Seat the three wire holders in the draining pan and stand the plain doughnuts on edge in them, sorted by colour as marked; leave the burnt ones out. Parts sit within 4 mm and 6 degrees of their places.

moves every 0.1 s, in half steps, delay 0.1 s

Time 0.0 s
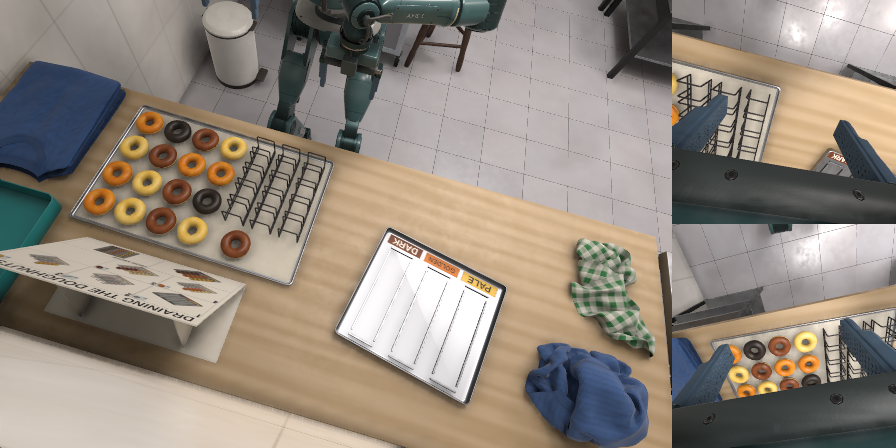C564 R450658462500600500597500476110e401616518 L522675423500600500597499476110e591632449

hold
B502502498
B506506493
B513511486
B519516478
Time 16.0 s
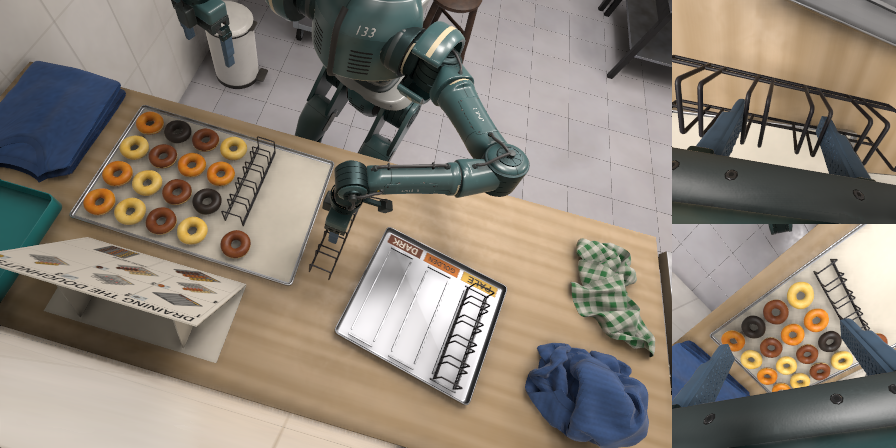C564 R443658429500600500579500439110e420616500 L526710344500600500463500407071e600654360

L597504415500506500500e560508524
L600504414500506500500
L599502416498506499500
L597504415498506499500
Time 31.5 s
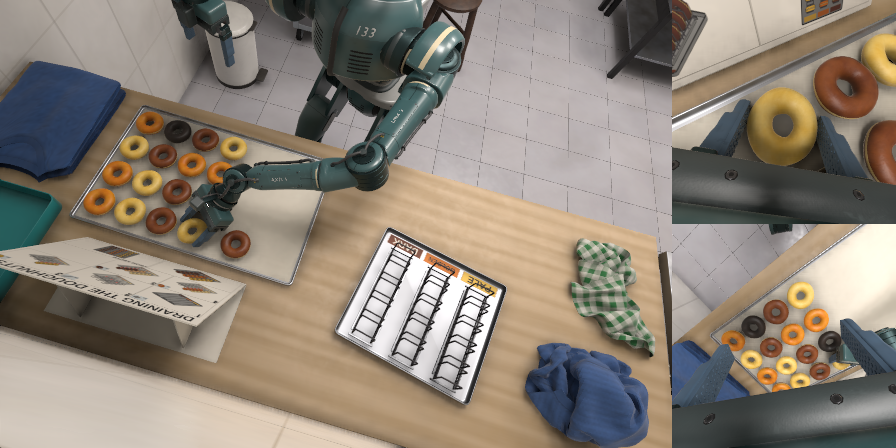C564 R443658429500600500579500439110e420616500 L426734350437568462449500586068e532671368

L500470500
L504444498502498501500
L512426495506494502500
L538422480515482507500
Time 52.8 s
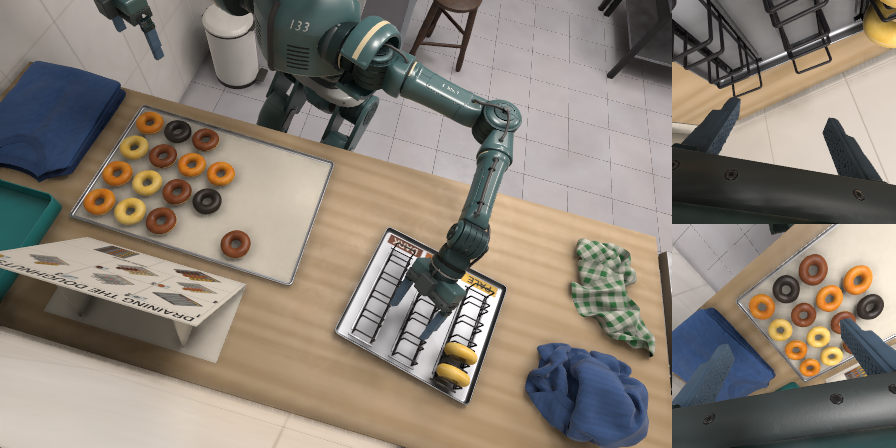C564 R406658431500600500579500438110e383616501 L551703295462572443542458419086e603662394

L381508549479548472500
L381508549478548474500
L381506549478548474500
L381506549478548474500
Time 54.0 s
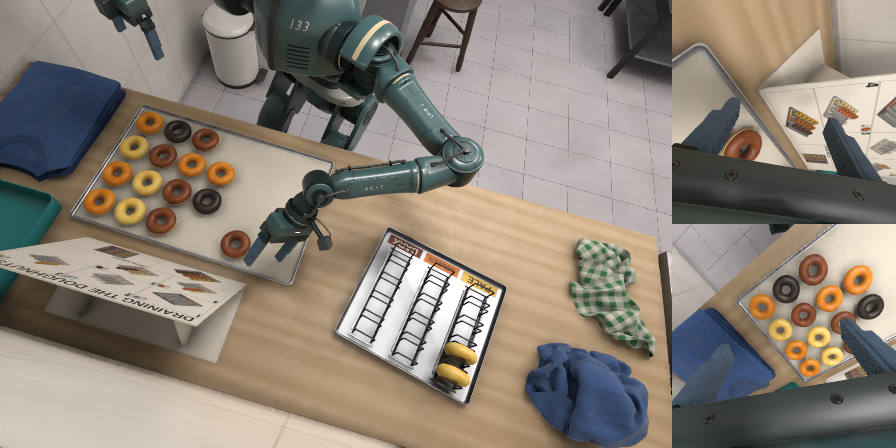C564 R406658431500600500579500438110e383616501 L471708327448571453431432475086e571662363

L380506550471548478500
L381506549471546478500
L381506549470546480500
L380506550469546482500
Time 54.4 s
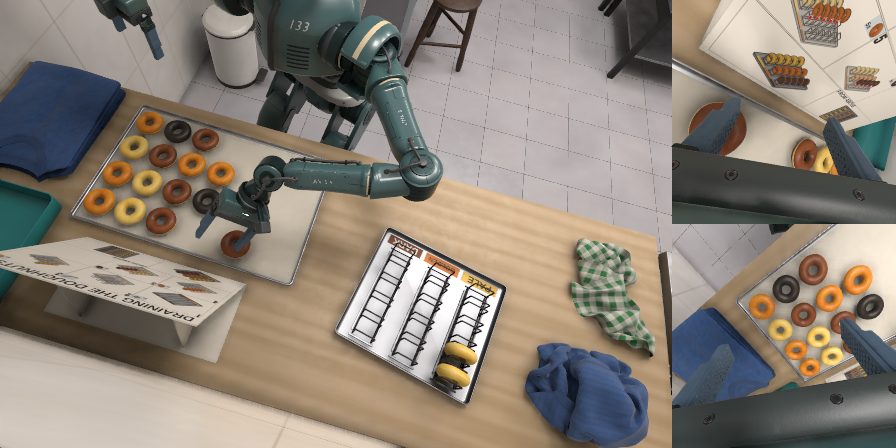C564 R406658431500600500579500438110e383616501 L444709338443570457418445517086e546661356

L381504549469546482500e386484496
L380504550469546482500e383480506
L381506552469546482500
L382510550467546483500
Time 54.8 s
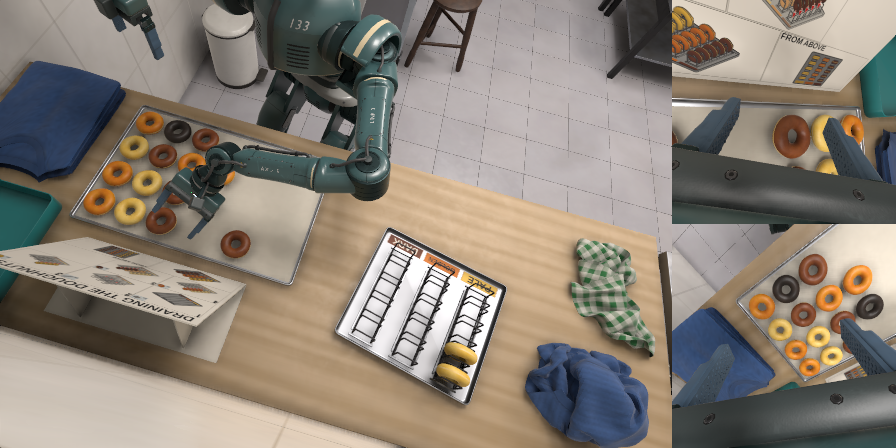C564 R406658431500600500579500438110e383616501 L417710349439569461425466557086e520658357

L382512550467546483500
L386520548469544484500
L407528540473536488500
L432536529481526492500
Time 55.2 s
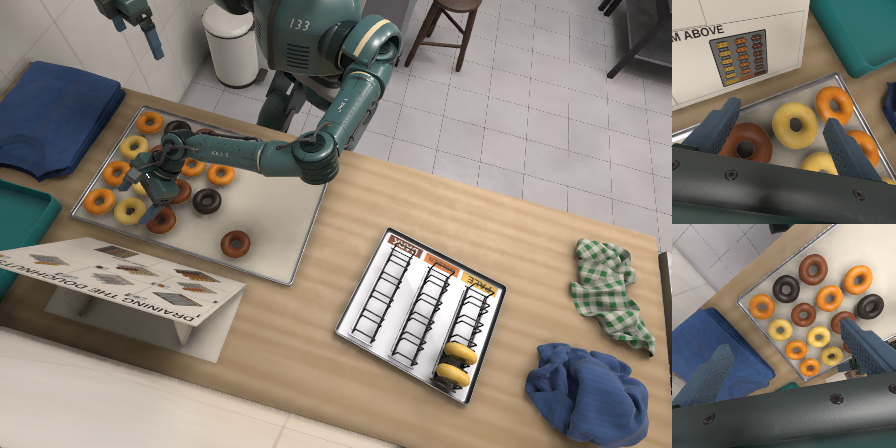C564 R406658431500600500579500438110e383616501 L391714360436569466447493584086e496658366

L463536513490514497500
L487532503
L500518497
L503506497
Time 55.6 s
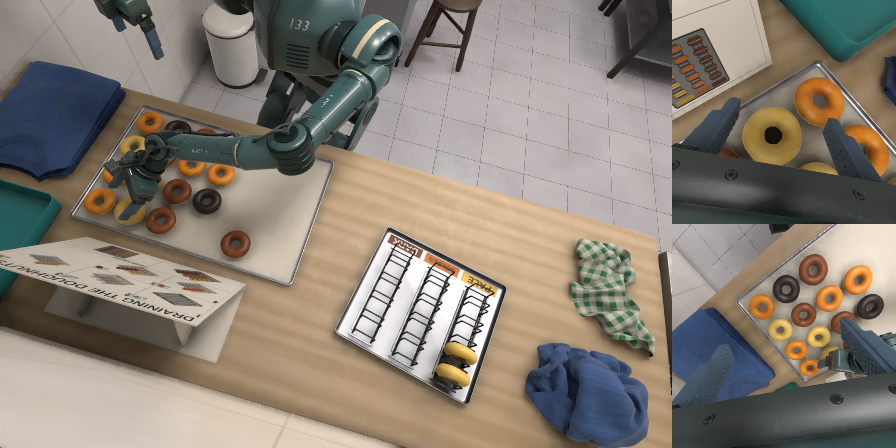C564 R406658431500600500579500438110e383616501 L384721363435568467455500589086e491662369

L501502498500500500500
hold
L501502498
L504512498
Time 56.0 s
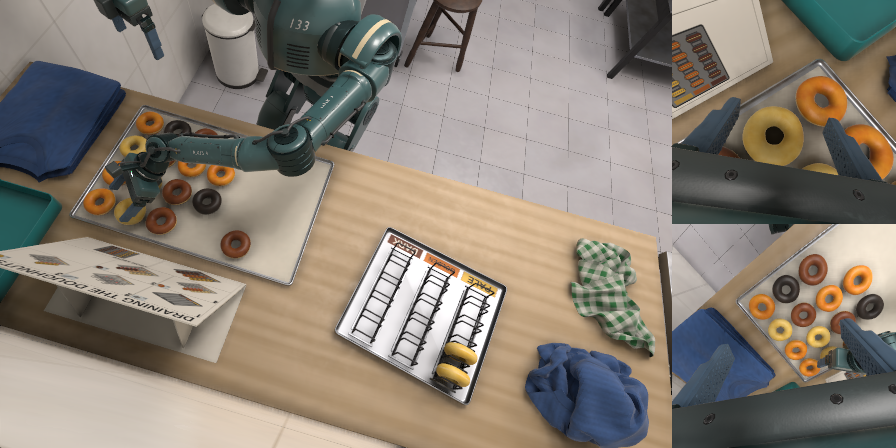C564 R406658431500600500579500438110e383616501 L384721362435568467455500589086e491662369

L504524498
L503538500
L501548498
L501544498
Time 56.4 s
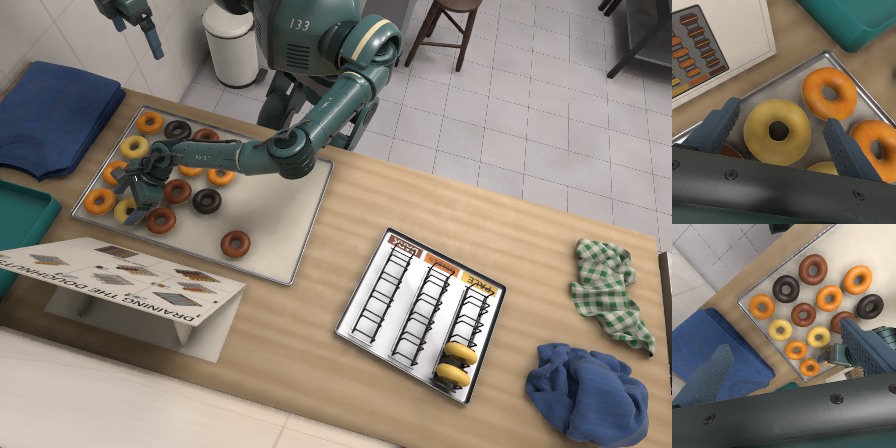C564 R406658431500600500579500438110e383616501 L385729362435568467455500589086e491667370

L500530500500500500484
L500516500
L500506500
hold
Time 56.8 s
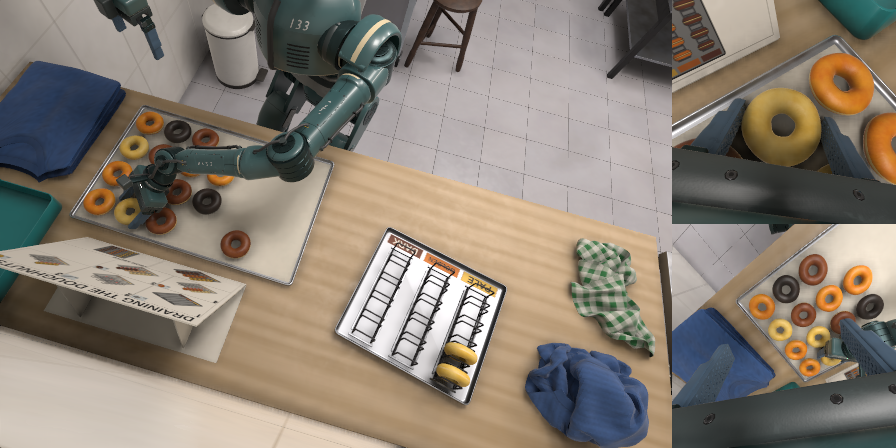C564 R406658431500600500579500438110e383616501 L385734362435568467455500589074e491670370

L500502500500500500493
hold
hold
hold
hold
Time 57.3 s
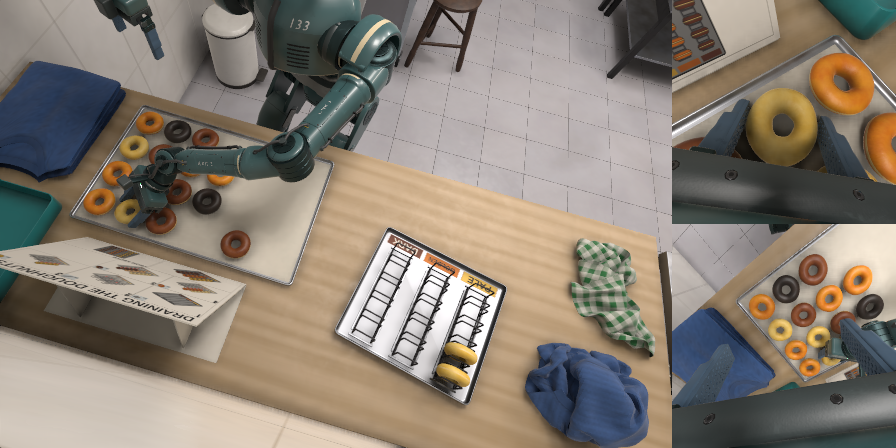C564 R406658431500600500579500438110e383616501 L385734362435568467455500589068e491670370

hold
hold
L500500500
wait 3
L500486500
L500468500
L504440498502498501500
L515422494504494501500
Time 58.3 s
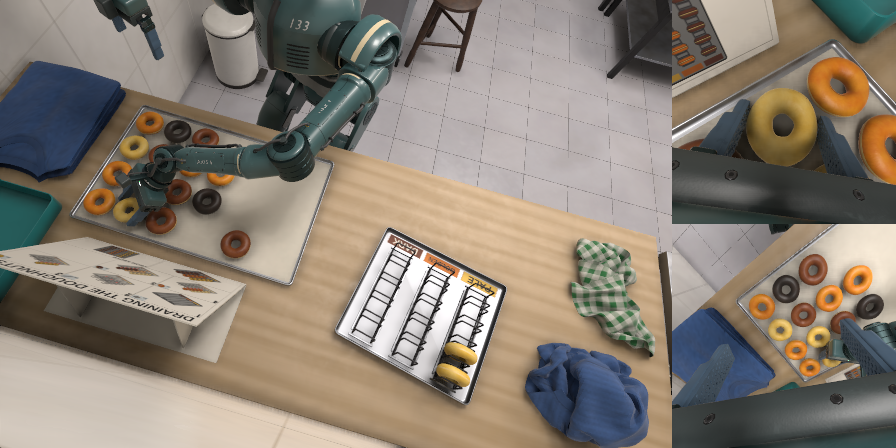C564 R406658431500600500579500438110e383616501 L385729362435568467455500589068e492666369

L548422483513482506500
L581434471522470511500
L606454461530462514500
L617470457533456517500
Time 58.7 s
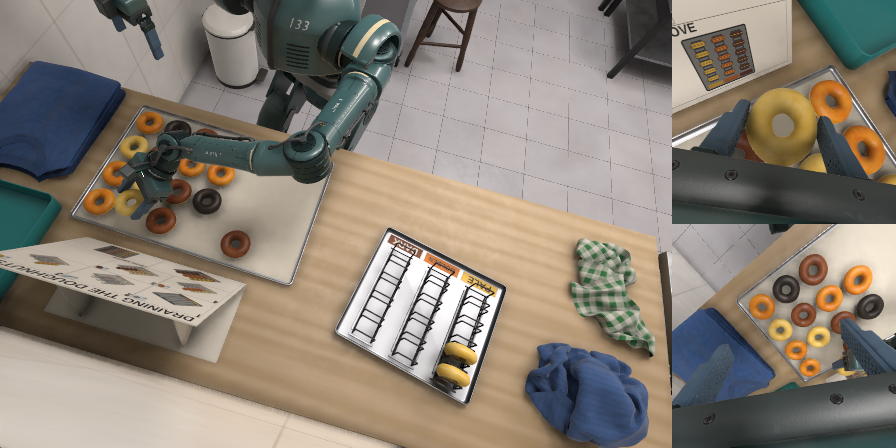C564 R406658431500600500579500438110e383616501 L398713358436568464441486580068e508659360

L624484455533454517500
L627492455534454518500e623508478
L627496455534452518500e622510488
L625496456533452520500e622512500
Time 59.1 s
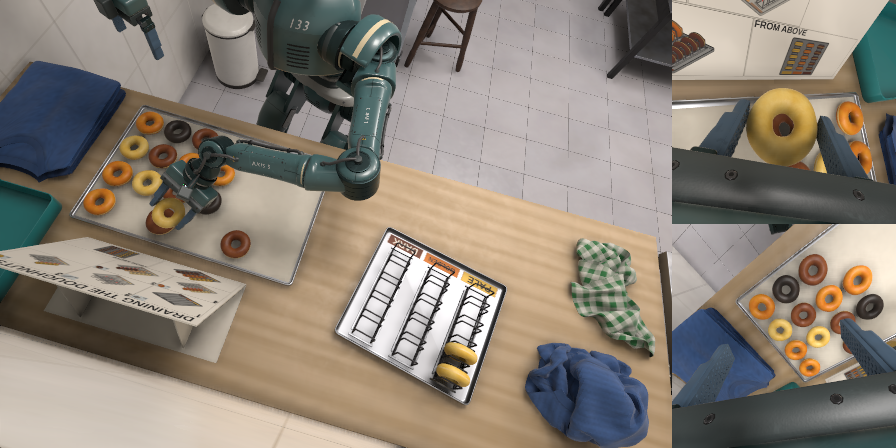C564 R406658431500600500579500438110e383616501 L426709348439569460422460549068e535661355

L628498456533452520500e626514511
L628498456532452521500e623506522
L628496456532452521500
L625496456532452521500
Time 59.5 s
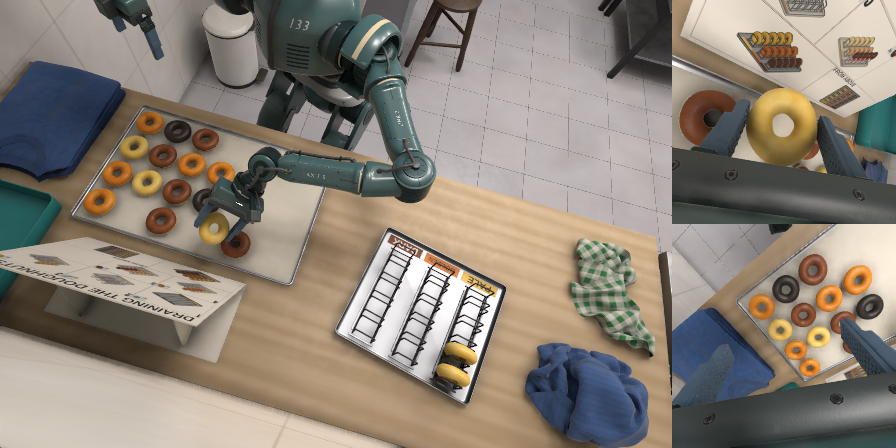C564 R406658431500600500579500438110e383616501 L454708339443570456420440507068e563662360

L625496456530452523500
L627496457530452523500
L626496459529452522500
L624494458528452523500
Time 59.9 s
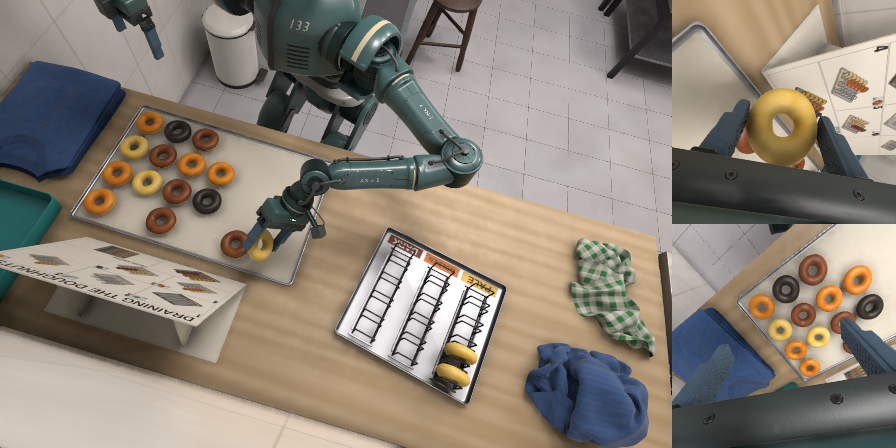C564 R406658431500600500579500438110e383616501 L482707329448571452437430465068e586663373

L624496458526452525500
L624496458526452525500
L623494459526452525500
L624494458525452526500
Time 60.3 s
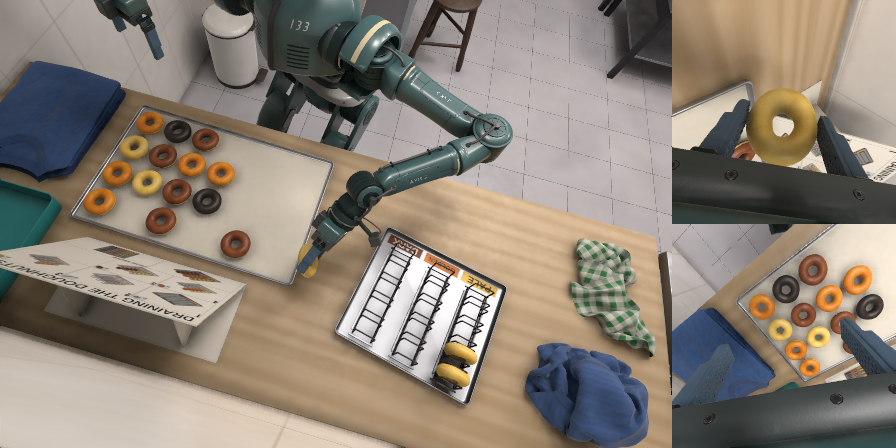C564 R406658431500600500579500438110e383616501 L509706321453571448470432433068e601661390

L624494458525452526500
Re498500499 L623494459525452526500e529504553
L623494459524452528500e522508545
L623494459524452528500e516506537
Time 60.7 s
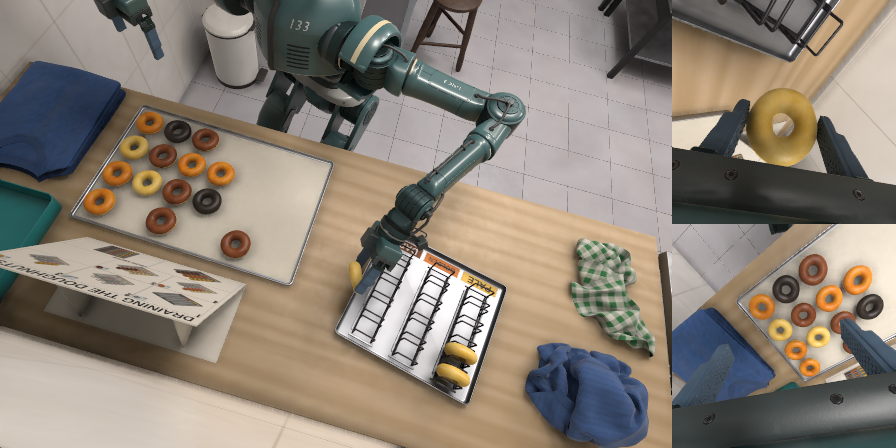C564 R406658431500600500579500438110e383616501 L537704312458572445512444418068e607661402

L623494459522452526500e512504526
L623494459521452528500e507504516
L623494459520452529500e504504508
L623496459520452529500e498506496
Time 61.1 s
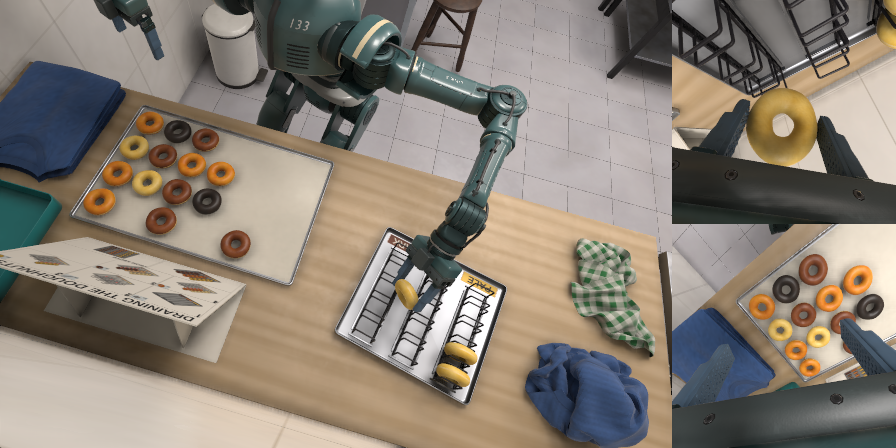C564 R406658431500600500579500438110e383616501 L564703303462573443552465422068e609662406

L621500458520452529500
L617508460519452527500
L603520464516458524500
L581532471512466520500
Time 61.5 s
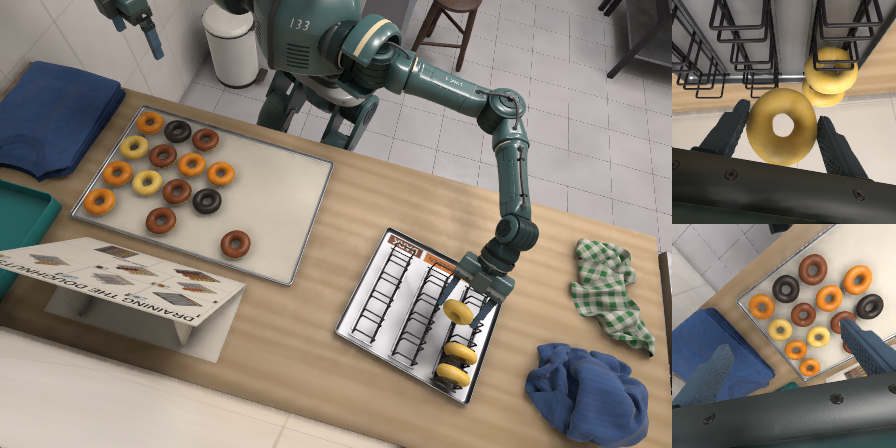C564 R406658431500600500579500438110e383616501 L590704294467574441582491443068e607663401

L551534483507478511500
L522530492503490503500
L507518498
hold
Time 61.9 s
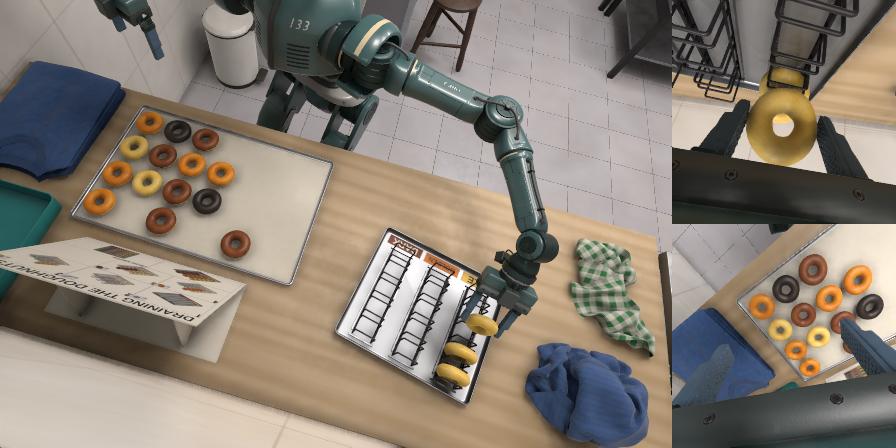C564 R406658431500600500579500438110e383616501 L600711291470574440589500455068e606663398

hold
hold
L498508496
L496520492499500502500
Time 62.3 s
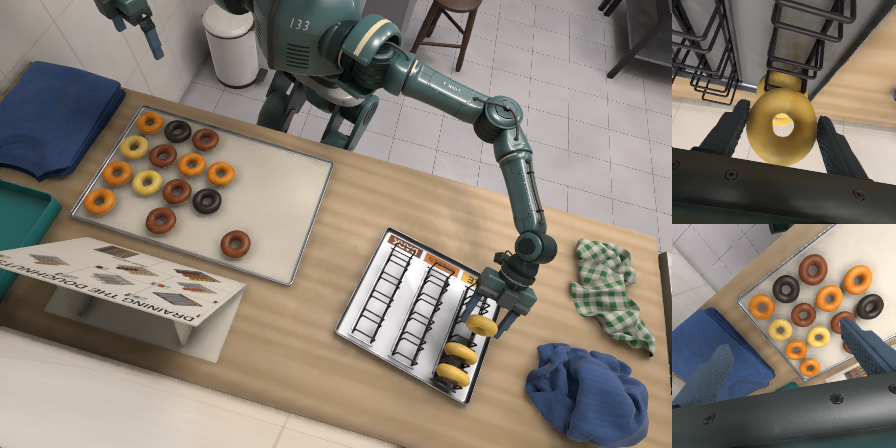C564 R406658431500600500579500438110e383616501 L600712291470574440589500455068e605663398

L495536491
L495546493
L497546495
L501542498
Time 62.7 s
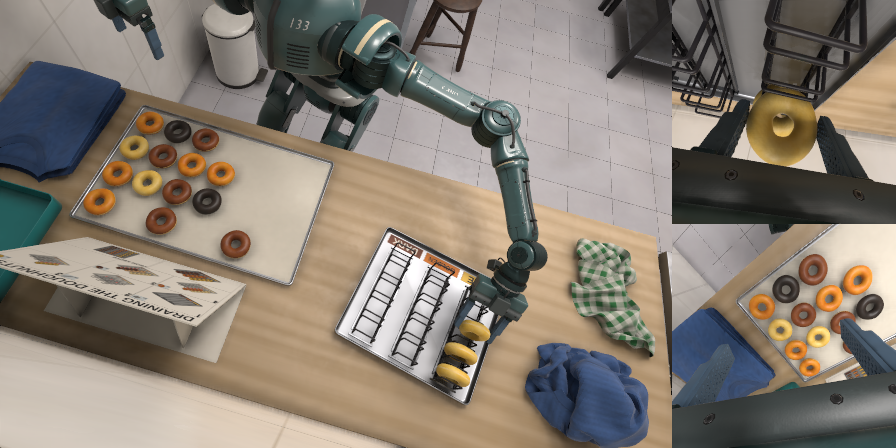C564 R406658431500600500579500438110e383616501 L599721289469573439589500455068e604664395

L500534500
L500524500500500500518
L500514500
hold
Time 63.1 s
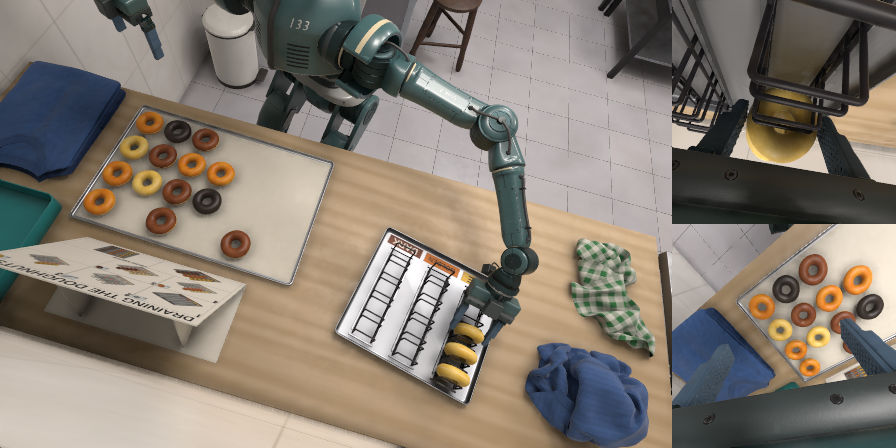C564 R406658431500600500579500438110e383616501 L599726289469573439589500455080e603665393

hold
L499500502
hold
hold
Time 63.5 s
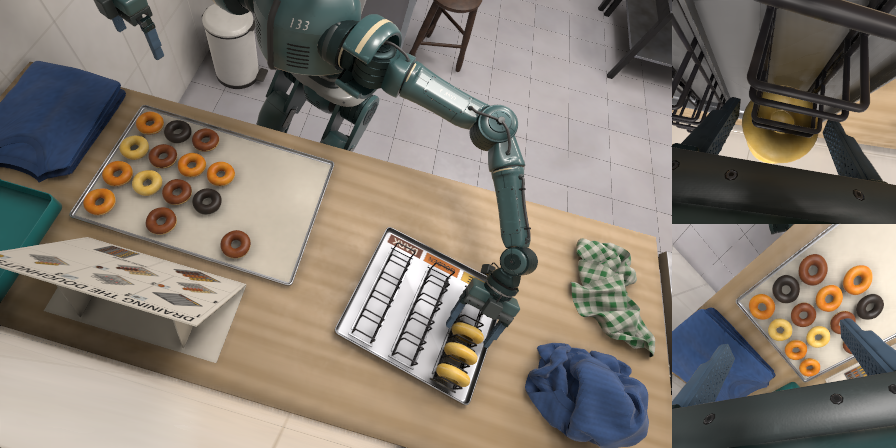C564 R406658431500600500579500438110e383616501 L599727289469573439589500455086e603665394

hold
L500486500
L500468500
L500442500
L499420502
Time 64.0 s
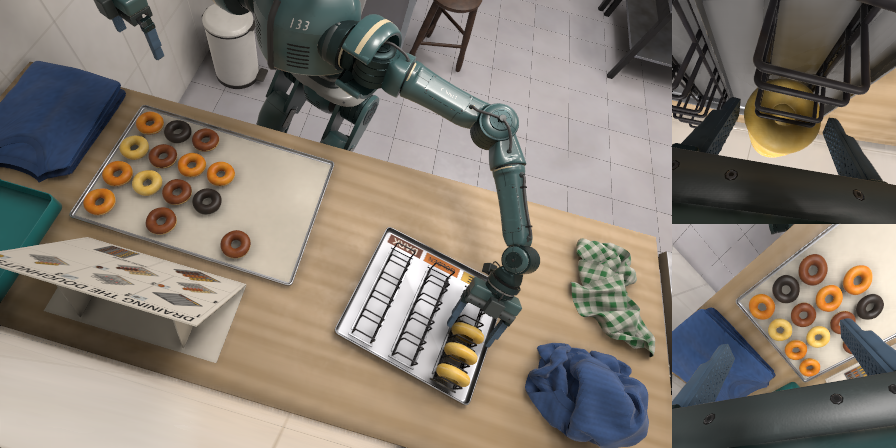C564 R406658431500600500579500438110e383616501 L599722289469573440589500455086e604664395

L486420507498506496500
L473434514496512492500
L438452527492526485500e514500530
L409470541485538477500e518502538
